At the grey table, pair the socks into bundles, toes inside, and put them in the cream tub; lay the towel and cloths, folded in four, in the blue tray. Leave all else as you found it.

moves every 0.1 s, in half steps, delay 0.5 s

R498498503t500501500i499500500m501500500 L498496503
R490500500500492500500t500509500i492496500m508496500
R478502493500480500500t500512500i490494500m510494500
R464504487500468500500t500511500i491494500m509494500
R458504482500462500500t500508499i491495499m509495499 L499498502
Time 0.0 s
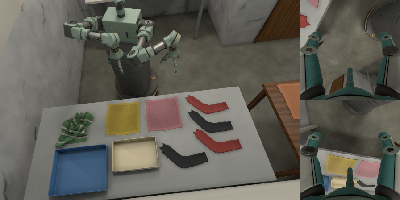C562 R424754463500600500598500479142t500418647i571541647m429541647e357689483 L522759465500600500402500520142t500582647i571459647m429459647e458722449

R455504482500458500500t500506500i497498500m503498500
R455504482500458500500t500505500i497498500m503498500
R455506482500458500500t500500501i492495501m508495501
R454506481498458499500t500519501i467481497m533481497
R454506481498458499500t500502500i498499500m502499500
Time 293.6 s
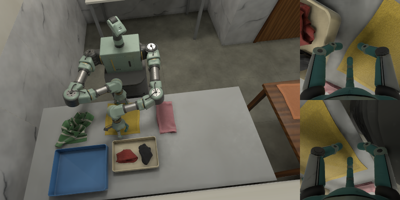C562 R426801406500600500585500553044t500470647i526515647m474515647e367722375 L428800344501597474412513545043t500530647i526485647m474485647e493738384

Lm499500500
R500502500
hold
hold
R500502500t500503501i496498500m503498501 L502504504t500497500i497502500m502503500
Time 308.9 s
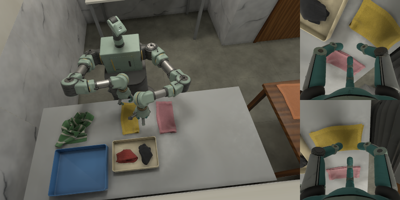C562 R433768390493600498551505586044t500470647i526515647m474515647e368699381 L470766357493599490406497534040t500528647i525486647m476486647e533723398

R396474441501470496500 L540468534499488494500
R396476441501472498500 L538472535497488498500
R396478441500472500500 L541472535496488499500
R393480441500472500500 L540474537494488501500
R392482443499474502500 L541474538494488501500
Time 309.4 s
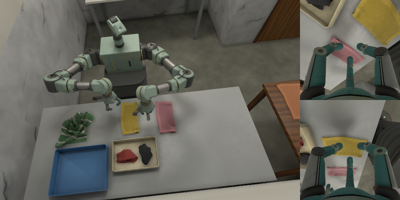C562 R414762378499600500531500595044t500470647i526515647m474515647e345698388 L478759363499600491404502527040t500528647i525486647m476486647e538716402

R391482442499474502500 L540476539494486501500
R389484440499474502500 L540478539494486501500e538504535
R388486439499474502500 L542480541492486501500
R386490441500474500500 L542482541492488501500
R393492446500474500500 L540486539494488501500
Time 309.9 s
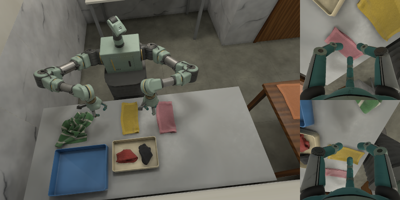C562 R393758366501600500513500599044t500470647i526515647m474515647e329699396 L486754369501599488402503519040t500528647i525486647m476486647e545714409

R419494461 L529490528
L516492518
hold
hold
hold
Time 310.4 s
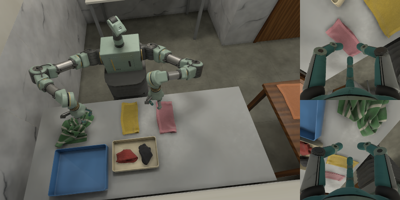C562 R371756354501600501496499600044t500470647i526515647m474515647e320700403 L494751377501599483401503510040t500528647i525486647m476486647e553714417

hold
hold
hold
R503496502 L502498501
hold
hold
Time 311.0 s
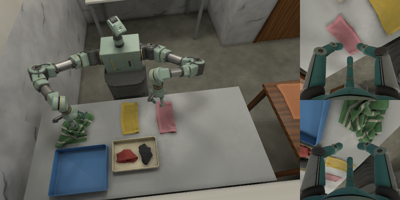C562 R365756351500600500491500600044t500470647i526515647m474515647e319700404 L496750379502599483400503508040t500528647i525486647m476486647e554714419

hold
L500498503
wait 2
R494500498500484500500
R485504493500470500500
R477506490498458499500
R475506490498454499500
R473506489500452500500
R473504489499452502500
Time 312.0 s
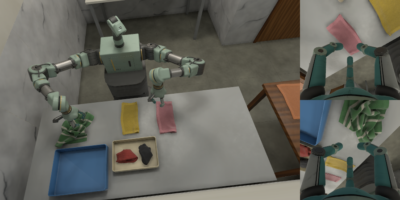C562 R366755351500600500491500600044t500470647i526515647m474515647e319700404 L496750378502599483400503508040t500528647i525486647m476486647e554714419

R473504489499452502500
R474504487499452502500
R473506489500452500500
R473506489500452500500
R473506489500452500500
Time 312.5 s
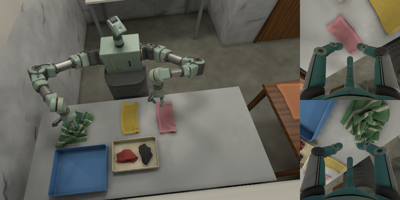C562 R361757349500600500464500593044t500470647i526515647m474515647e318701405 L496750378502599483400503508040t500528647i525486647m476486647e554714419

R476506489500452500500
R476506489500452500500
R476506489500452500500
R473504489498452499500
R473504489498452499500
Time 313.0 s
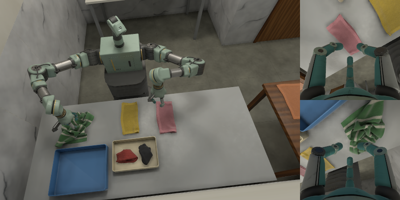C562 R356758346500600500436500577044t500470647i526515647m474515647e317701405 L496750378502599483400503508040t500528647i525486647m476486647e554714419

R473504489500452500500
R476506489500452500500
R476506489499452502500
R476506489499452502500
R473504489499452502500
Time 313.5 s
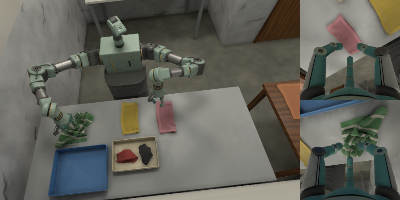C562 R351760344500600500415500552044t500470647i526515647m474515647e316702406 L496750378502599483400503508040t500528647i525486647m476486647e554714419

R473504489500452500500
R474504487500452500500
R474506487500452500500
R474506487500452500500
R475506490500452500500
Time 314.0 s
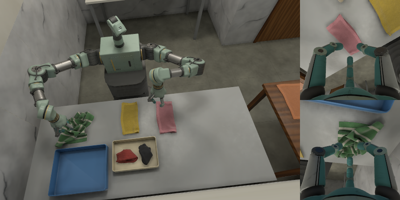C562 R346762341500600500402500522044t500470647i526515647m474515647e316703405 L496750378502599483400503508040t500528647i525486647m476486647e554714419

R475506490500452500500
R476504491500454500500
R482502494500466500500
hold
hold
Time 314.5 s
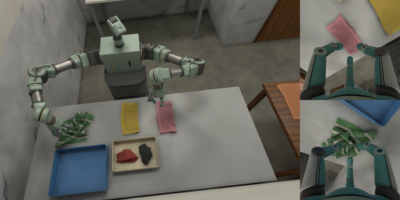C562 R341763338500600500401500489044t500470647i526515647m474515647e316704405 L496750378502599483400503508040t500528647i525486647m476486647e554714419

hold
hold
hold
R525526497497494500500t500504500i497498500m504498500
R551552494497486500500t500507498i492495497m508495497
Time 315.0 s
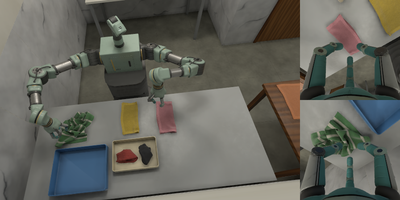C562 R337764336500600501406500466044t500470647i526515647m474515647e317704404 L496750378502599483400503508040t500528647i525486647m476486647e554714419

R569574491500480500500t500503500i497498500m503499500
R573580491500476500500t500508497i491495496m509495496
R567578492500476500500t500499500i502501501m498501501
R561572494500476500500e530528465
R547566496498476499500
R535560497498476499500t500498501
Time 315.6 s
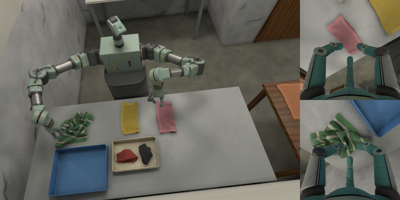C562 R343771335500600500408500460033t500475646i521512645m479512645e318707402 L496750379502599483400503508040t500528647i525486647m476486647e554714419

R523552500
R514548501
R509542505500496500500
R506540505
R503534505
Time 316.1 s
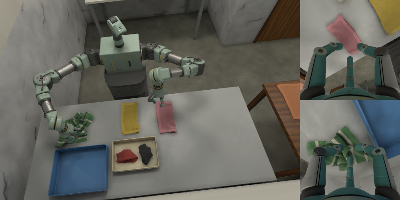C562 R353784333500600500415500447035t500475646i522512646m478513646e322713396 L496750378502599483400503508040t500528647i525486647m476486647e554714419

R503532505
R502528504
R502526504
R500526503
R499524504
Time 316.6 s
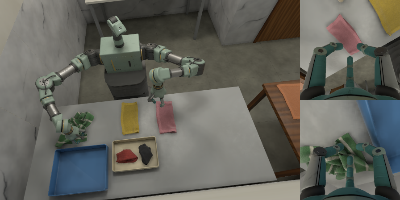C562 R356793333500600500418500442036t500474646i523513646m478513646e323717394 L496750378502599483400503508040t500528647i525486647m476486647e554714419

R499522504
R499520504
R500516503
R500514503
hold
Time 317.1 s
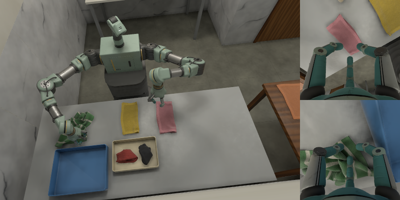C562 R356800334500600500418500442036t500474646i523513646m478513646e323720393 L496750378502599483400503508040t500528647i525486647m476486647e554714419

hold
hold
R498502503t500504500i497499500m503499500
Ri496498500m504498500
R496500505t500505500
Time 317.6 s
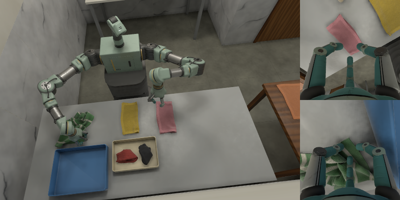C562 R356804334500600500418500442036t500474646i523513646m478513646e323722393 L496750378502599483400503508040t500528647i525486647m476486647e554714419

R495500506t500504500i496498500m503498500
R493500505t500504500i496498500m503498500
R492500507t500504500i496498500m503498500
Rt500504500i496498500m503498500
R495500506t500504500i496498500m503498500
R495500506t500504500i496498500
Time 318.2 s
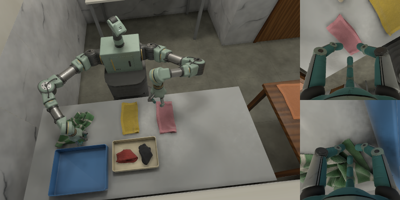C562 R356804334500600500418500442028t500479646i519511646m481511646e322723393 L496750379502599483400503508040t500528647i525486647m476486647e554714419

R495500506t500504501i496497500m503498501
R494500508t500504501i496497500m503498501
R494500508t500504500i496497500m503498501
R494502508t500506500i495497500m504497500
R493502505t500506500i494497499m505497500
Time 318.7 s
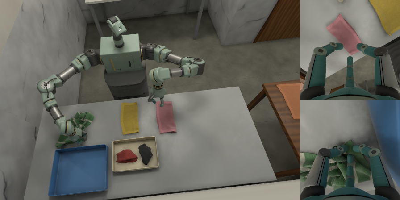C562 R355804335500600500418500442017t500485646i514508647m485509646e321722394 L496750378502599483400503508040t500528647i525486647m476486647e554714419

Rt500506500i493496499m505497500
Rt500501499i492496498m506496499
R496504505t500510495i488494493m510493494
Rt500523487i473486480m525485482
Rt500533477i462480465m536479467
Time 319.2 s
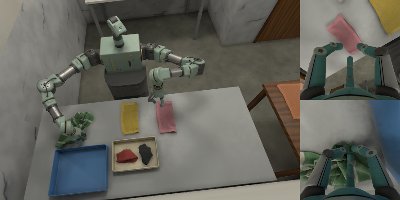C562 R354804336500600500418500442008t500490648i512506648m489507647e320722394 L496750379502599483400503508040t500528647i525486647m476486647e554714419

Rt500533475i464481464m537476463
Ri465482466m537476463
Rt500532476
hold
hold
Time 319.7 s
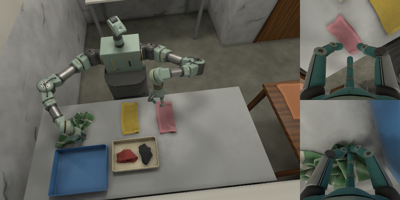C562 R353803336500600500418500442001t500493647i506501646m491508648e320722395 L496750378502599483400503508040t500528647i525486647m476486647e554714419

hold
R498496503
R498488503
R499482504
R500476503
R502472504
R502470504
R503472502
R502472501
R502472501
